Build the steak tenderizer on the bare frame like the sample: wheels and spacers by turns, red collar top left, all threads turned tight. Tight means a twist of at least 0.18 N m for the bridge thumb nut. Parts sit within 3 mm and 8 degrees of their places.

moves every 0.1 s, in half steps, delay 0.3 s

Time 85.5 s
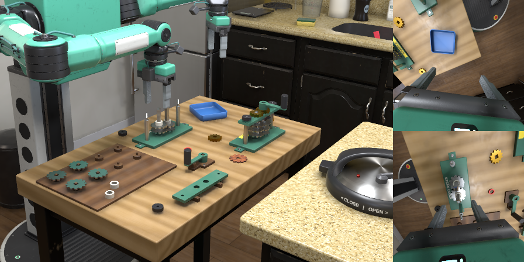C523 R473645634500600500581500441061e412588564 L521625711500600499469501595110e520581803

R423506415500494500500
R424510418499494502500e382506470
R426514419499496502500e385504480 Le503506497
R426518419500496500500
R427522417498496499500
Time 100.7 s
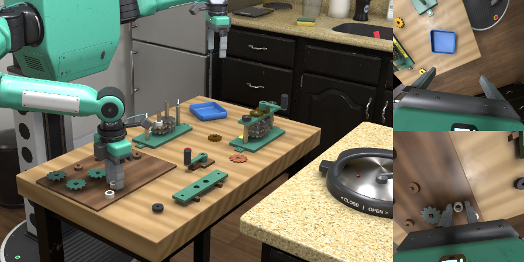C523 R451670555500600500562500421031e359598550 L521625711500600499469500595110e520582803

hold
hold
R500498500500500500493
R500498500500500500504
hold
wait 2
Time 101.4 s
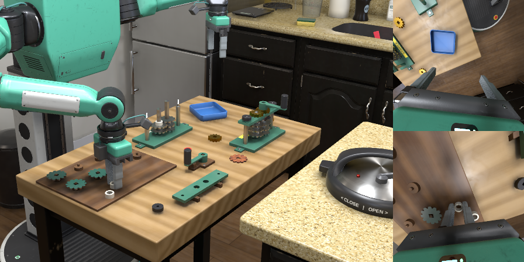C523 R451670554500600500562500421021e360598550 L521625711500600499469500595110e520582803

hold
R497484501
R498468506
R502456520
R510452539
R520448561e529478499
R525448580e541478500
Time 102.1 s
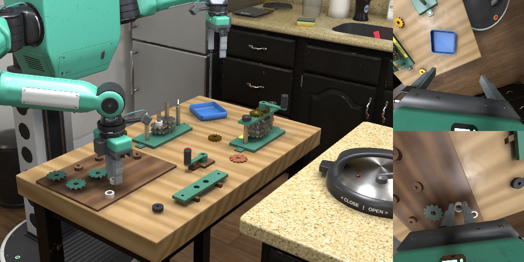C523 R451666555500600500562500421021e359597550 L521625711500600500469500595110e520582803

R527452590e548482501
R528456592e555488504
R529458595e557484504
R529462595e566486508
R529464597e569482512
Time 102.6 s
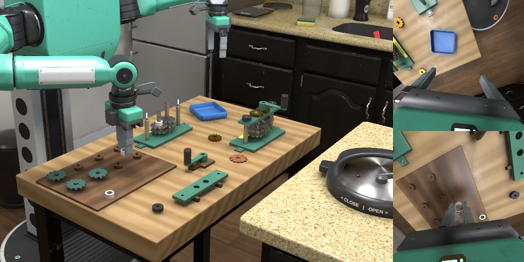C523 R458653574500600499562500421021e366592550 L521625711500600500469500595110e520582803

R529468597
R529470595
R530468598
R530472599
R530474598
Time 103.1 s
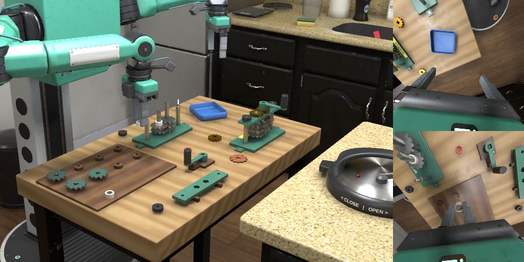C523 R466644599500600499561500421021e383588553 L521625711500600499469500595110e520582803

R530480598
R532482598503500499500
R530488598
R527494592e574486546
R519506573e559494540
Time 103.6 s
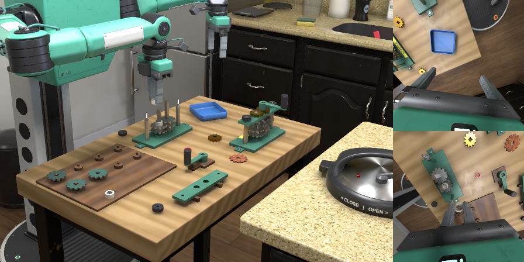C523 R475638625500600499561500421021e405584561 L521625711500600499469500595110e520582803

R514514549
R505520524
R500516506
R497512501
R498508499
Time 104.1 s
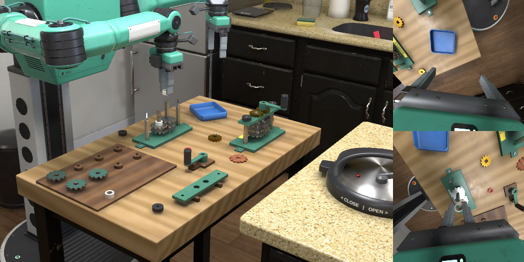C523 R481639644500600500561500421021e422582571 L521625711500600499469500595110e520582803

hold
hold
hold
hold
hold
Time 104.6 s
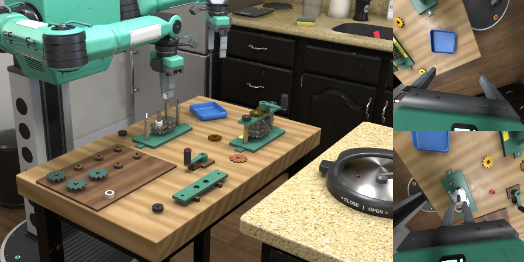C523 R481642644500600500562500421021e423584572 L521625711500600499469501595110e520582803

R496498500
hold
R496498498
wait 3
R496508500
R496514500
R496518498
R498518499
R498528499
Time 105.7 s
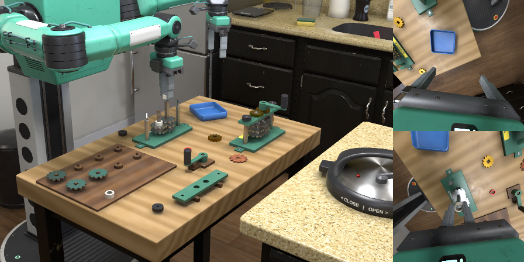C523 R481643644500600500562500421021e422585572 L521625711500600499469501595110e520582803

R496540500
R496552500
R496556500
R496546498
R496530500
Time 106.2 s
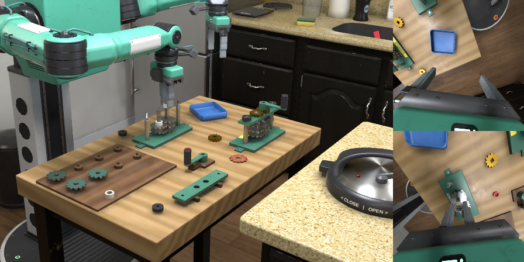C523 R481651644500600500562500421021e423589572 L521625711500600499469501595110e520582803

hold
R496502500
hold
hold
R496500498500500500510
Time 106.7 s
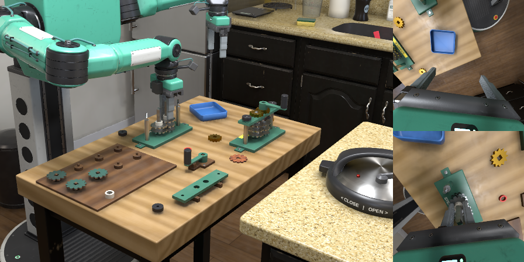C523 R481659644500600500562500421021e423594572 L521625711500600499469501595110e520582803

hold
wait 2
R497490501
R497474501
R498456499
R498440499
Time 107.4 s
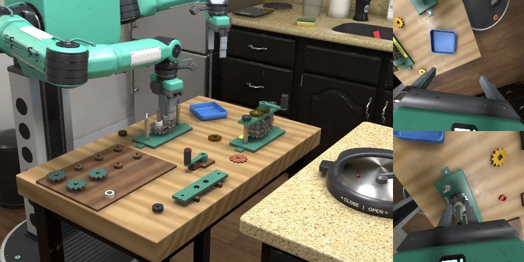C523 R481659644500600500562500421031e423594572 L521625711500600499469500595110e520582803

R492440492500500500530
R484448480500502500500
R474464459500506500500
R462476432500510500500
R451486414500514500500
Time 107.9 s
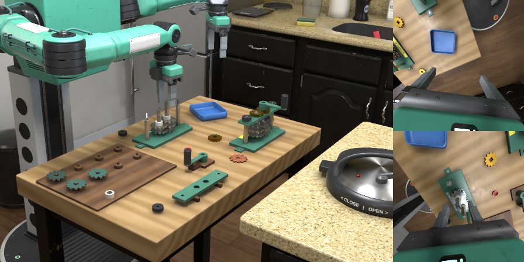C523 R480647643500600500561500421056e422588571 L521625711500600499469501595110e520582803

R446492406500516500500e408494450
R445500405500514500500e404496455
R445504405500514500500
R446508406499516502500
R445510403499516502500
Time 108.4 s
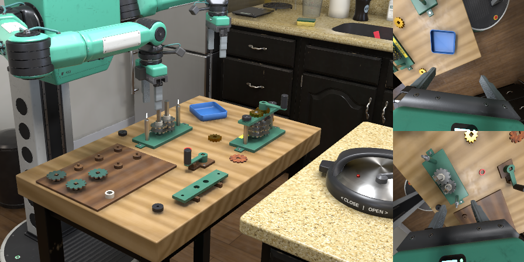C523 R470642623501600500552500415061e405585560 L521625711500600499469501595110e520582803

R445512403500514500500
R446516406500514500500
R446520406500514500500
R446522406498514499500e413504496
R447526408497514501500
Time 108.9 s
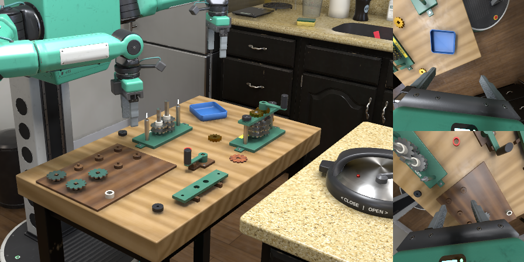C523 R456645598500600501541500409061e378588552 L521625711500600499469501595110e520581803

R451530410499514502500
R457536423500514500500
R467540440500510500500
R479536463498506499500
R490528483
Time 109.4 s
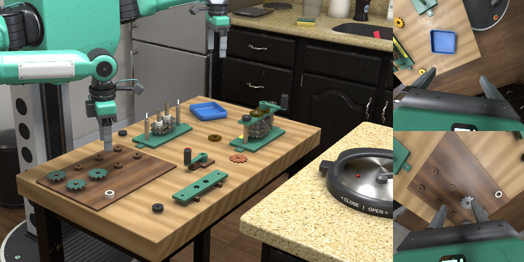C523 R443653573500600500528500404061e354590550 L521625711500600499469501595110e520582803

R496516498
R499510502500500500500
hold
R499502502
hold
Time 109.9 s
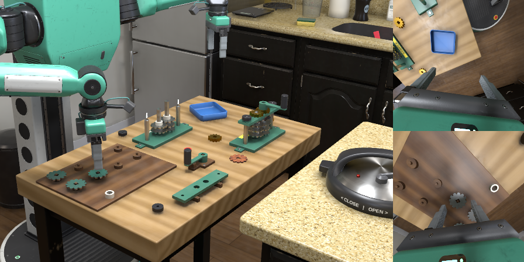C523 R439660567500600500525500403061e347594551 L521625711500600499469500595110e520582803

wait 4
R499498502
hold
R499498502
hold
hold
R497508501500502500500
R497520501
R497530501
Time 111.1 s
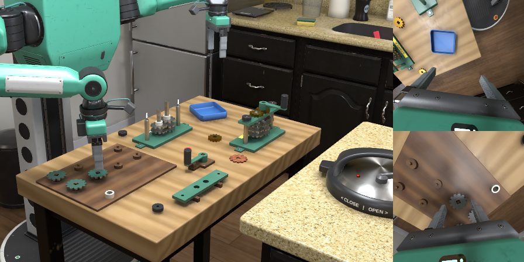C523 R439661567500600500524500403061e348594551 L521625711500600499469500595110e520582803

R497530501
R499524502
R499516502
hold
hold
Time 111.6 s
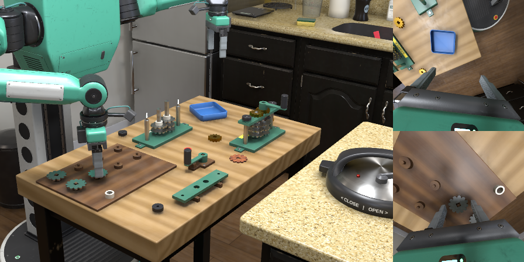C523 R439667567500600500524500403061e348596551 L521625711500600499469500595110e520582803

R498498499500500500483
hold
hold
hold
hold
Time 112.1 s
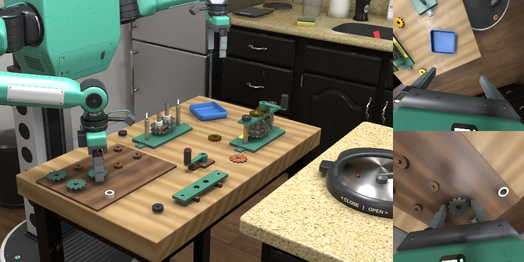C523 R439669567500600500524500403057e349597551 L521625711500600499469500595110e520582803

R499498502500500500492
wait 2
R497498501
R497496501
R497484501
R500468504
R509452521500494500500e514478497
R521444543500488500500
R533444566500482500500
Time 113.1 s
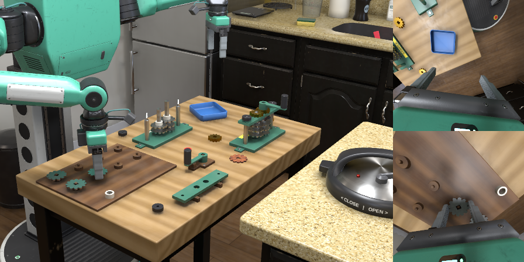C523 R439667567500600500524500403049e348597551 L521625711500600500469500595110e520582803

R539446582500478500500
R544450590500476500500
R545454593500476500500
R547458594500474500500e593478507
R547462594500474500500
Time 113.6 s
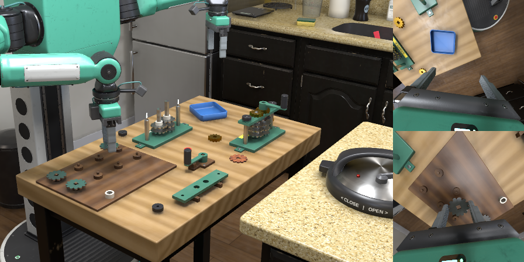C523 R447653582500600500537500407049e357592550 L521625711500600500469500595110e520581803

R546466596500474500500
R548468598500472500500
R548474596501472498500
R548478596503474499500
R546484596502474501500e598488539
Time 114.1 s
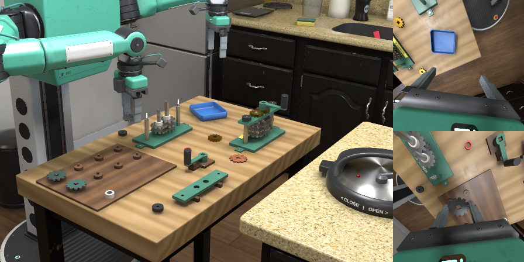C523 R460643606500600499558500418049e381587552 L521625711500600499469500595110e520582803

R545490593500474500500e596488545
R537504576501478498500
R526516557501484498500
R514520528
R502520510
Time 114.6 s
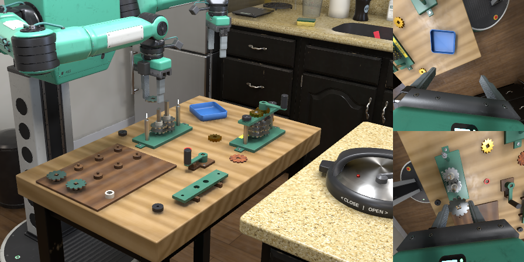C523 R473640631500600500576500435049e408583562 L521625711500600499469500595110e520581803

R497514501
R496508498
R498502499500498500500
hold
R498498499500500500500
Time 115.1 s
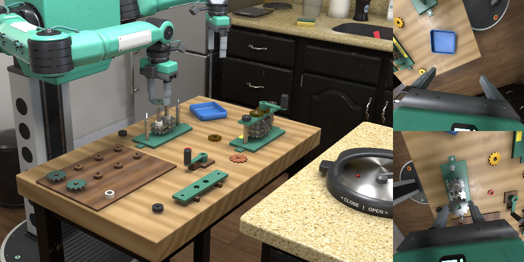C523 R476644637500600500579500439049e415586566 L521625711500600499469500595110e520582803

R496498498
R496500498
R496506498
R494514498
R494518498
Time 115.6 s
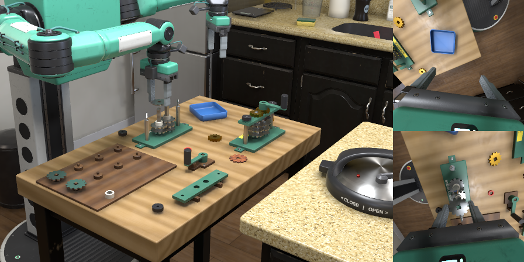C523 R476645637500600500579500439049e415586566 L521625711500600499469501595110e520582803

R494518500
R496518500
R497522501
R497534501
R498542499
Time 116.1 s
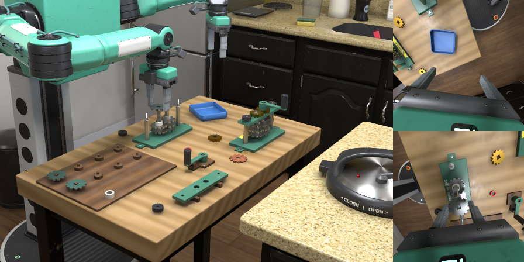C523 R475649636500600500579500439049e415589566 L521625711500600499469500595110e520582803

R496538498
R496526500
R497512501
hold
hold
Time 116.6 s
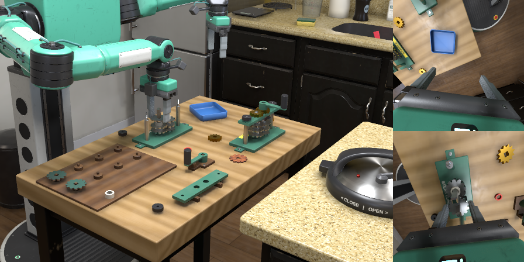C523 R475658636500600500579500439049e415594566 L521625711500600499469500595110e520582803

hold
hold
R496498498
hold
R496498498
hold
hold
R496498498500500500512
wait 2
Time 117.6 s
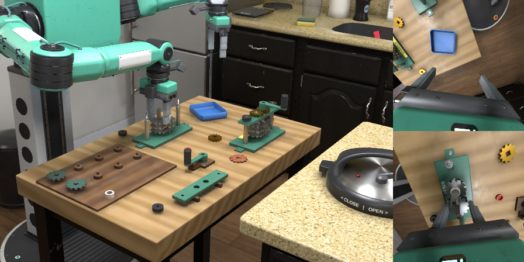C523 R475659636500600500579500439049e415595566 L521625711500600499469501595110e520582803

hold
R497490501
R497476501
R497456501
R496440498
R494438493
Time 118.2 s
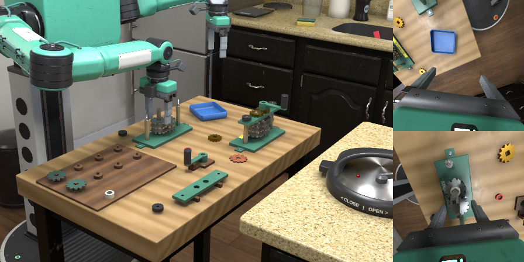C523 R475658636500600500579500439061e415594566 L521625711500600499469500595110e520582803

R493450482e484470491
R487466460e467474482
R478476430e442484469
R472484408e423498461
R469490398
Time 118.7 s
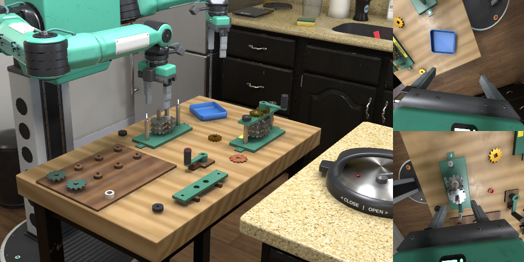C523 R474645634500600500579500439061e413587565 L521625711500600499469501595110e520581803

R470496396498498499470
R470502396
R471504394
R470508396
R468510395
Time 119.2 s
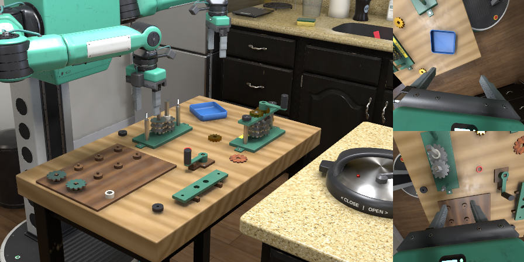C523 R468642609500600500580500440046e394586556 L521625711500600499469501595110e520582803

R470512396e433502489
R470512396
R471514399
R471518399
R472522397
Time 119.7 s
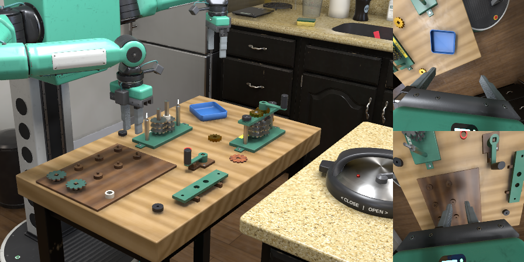C523 R460645581500600500580500440031e373588551 L521625711500600499469500595110e520582803

R471526399
R471530403
R475534416
R482538436e489506500
R488534460e500504500
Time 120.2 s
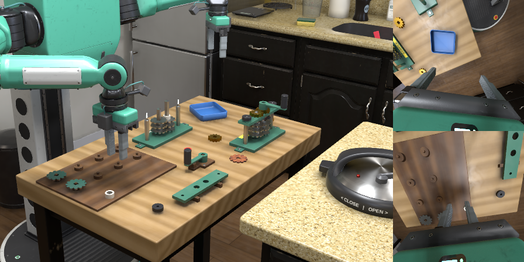C523 R453651554500600500580500440031e360591550 L521625711500600499469501595110e520582803

R494524482e504506500
R497518497e506512500
R499510502e504504500
R499504502e504500500
Re504502500
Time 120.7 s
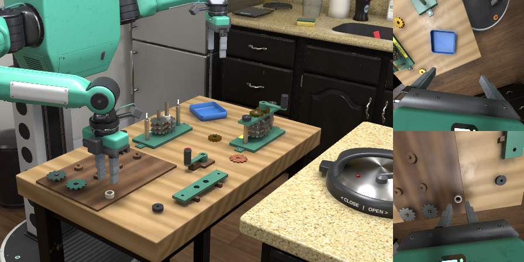C523 R449660542500600500580500440031e357593550 L521625711500600499469500595110e520582803

hold
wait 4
R501498503
hold
hold
hold
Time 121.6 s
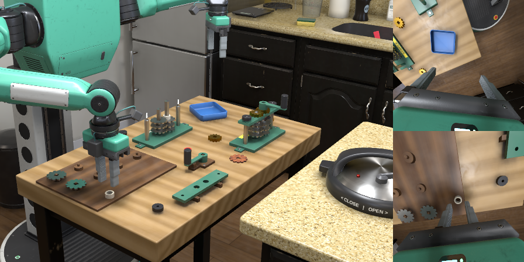C523 R449661542500600500580500440031e357594550 L521625711500600499469500595110e520582803

R498510504
R500522504
R500532504
R499534502
R499528502
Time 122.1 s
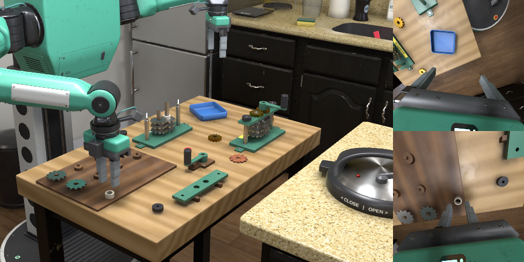C523 R450663542500600500580500440031e357594550 L521625711500600499469500595110e520582803

R499518502
hold
R498500499
R498498499500500500485
hold
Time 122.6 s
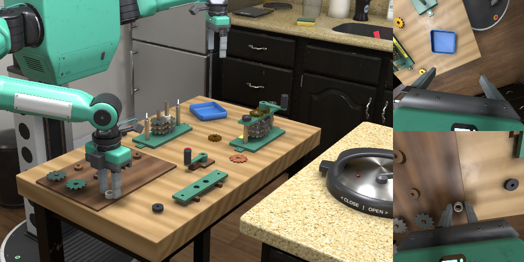C523 R450670543500600500580500440031e358597550 L521625711500600499469500595110e520582803

hold
hold
hold
R499498502500500500493
hold
R497498501500500500504
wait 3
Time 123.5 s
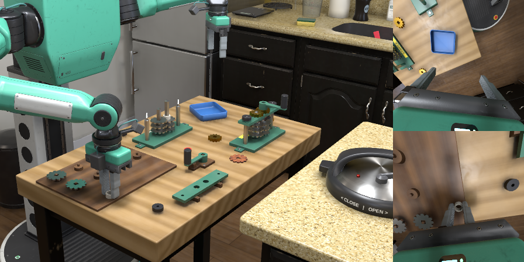C523 R450670542500600500580500440021e359597550 L521625711500600499469500595110e520582803

R499484502
R500468504
R504456521
R508452542
R515448567
R521450585
R523454594
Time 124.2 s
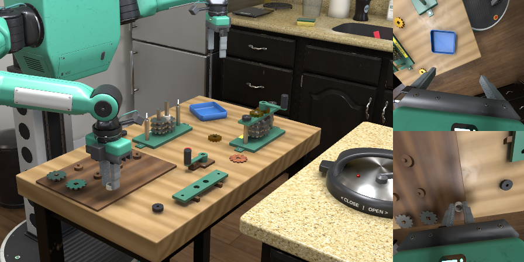C523 R451664545500600500580500440021e358596550 L521625711500600500469500595110e520582803

R524458597
R523462599e547480502
R524464601
R524466601
R524470601
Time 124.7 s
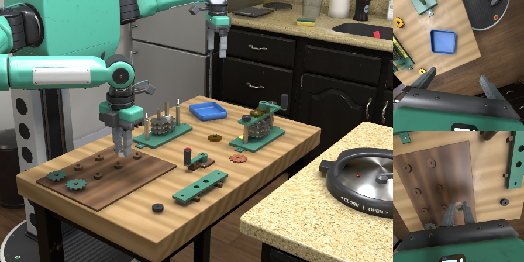C523 R457652568500600500580500440021e364592550 L521625711500600500469500595110e520582803

R526472602
R525474600
R524476601e577482519
R524476601
R524480603
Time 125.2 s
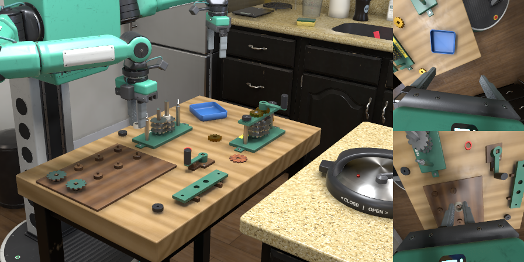C523 R464644594500600500580500440021e379588552 L521625711500600500469500595110e520582803

R524484601
R524490601
R524496597
R519506578
R512516555
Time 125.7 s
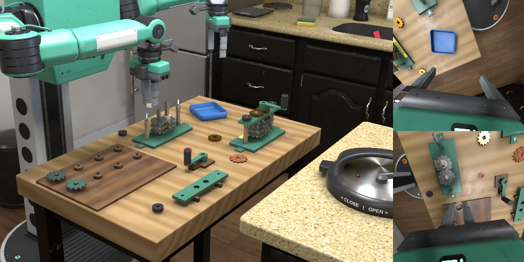C523 R471639621500600499580500440021e400584558 L521625711500600499469500595110e520582803

R504520528
R499518508
R497512501
R498508499
hold
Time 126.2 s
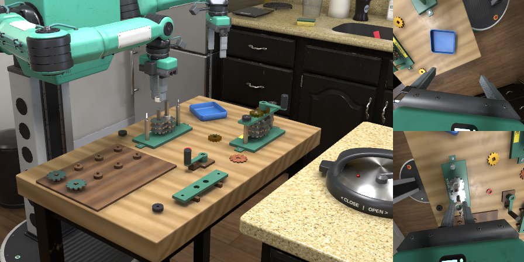C523 R475642637500600499580500440021e415585566 L521625711500600499469500595110e520582803

hold
hold
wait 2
R496498498
R494498498
hold
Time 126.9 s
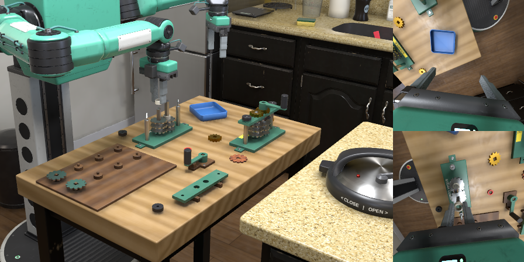C523 R475644636500600500580500440021e415586566 L521625711500600499469501595110e520582803

hold
hold
R499506502
R501514503
R501518503e504504502
R497516501
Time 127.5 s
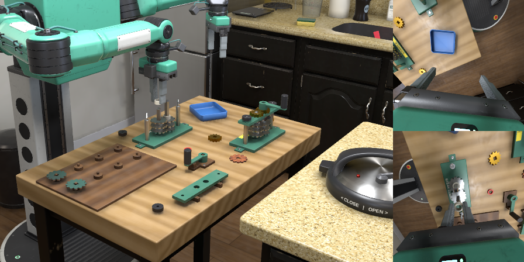C523 R475644636500600500580500440021e415586566 L521625711500600499469501595110e520582803

R496516500
R496520500
R498530499
R497538501
R497534501
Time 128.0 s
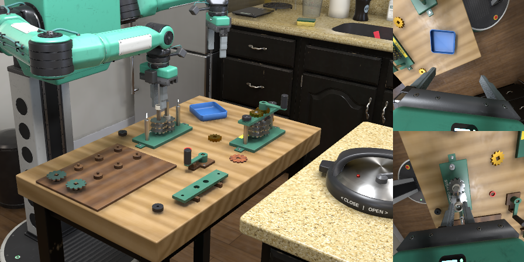C523 R475648637500600499580500440021e415587566 L521625711500600499469501595110e520582803

R497524501
R497512501
hold
hold
hold
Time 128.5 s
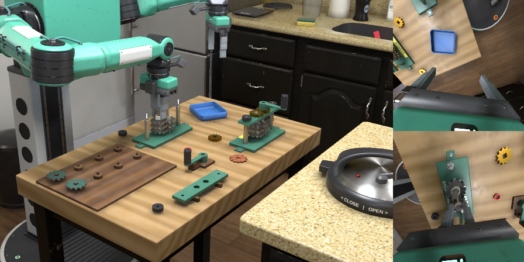C523 R475656637500600499580500440021e416592566 L521625711500600499469500595110e520582803

R497498501503500499510
hold
hold
hold
R498490499
R498474499
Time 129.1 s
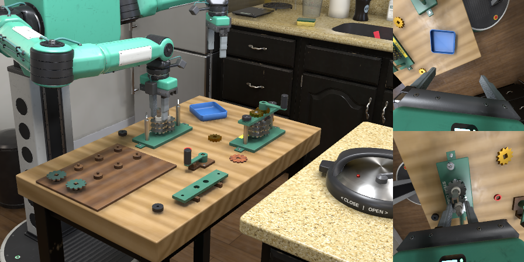C523 R475657637500600500580500440031e415593566 L521625711500600499469501595110e520582803

R496456498500500500530
R494446498
R487448486498498499500
R470458468500496500500
R449472446500494500500
R433482426500492500500
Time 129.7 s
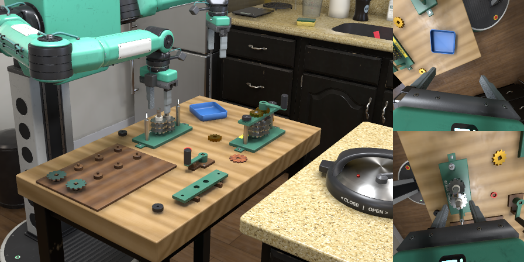C523 R475649637500600500580500440061e415589566 L521625711500600499469501595110e520582803

R427490417500490500500e397496456
R424498413500488500500e388498461
R425502414499488502500
R424504413499490502500
R424508413498490499500
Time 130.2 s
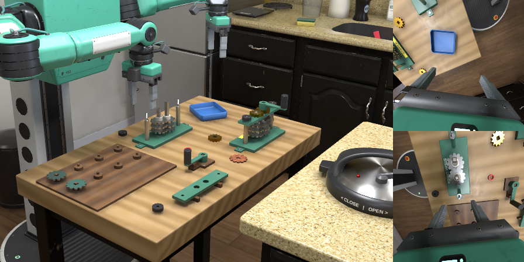C523 R463642622500600500583500445061e396586557 L521625711500600499469501595110e520582803

R424512413498490499500
R425514416499490502500e384510497
R425516416499490502500e385506506 Le502496494
R427518417500490500500
R427522417500490500500
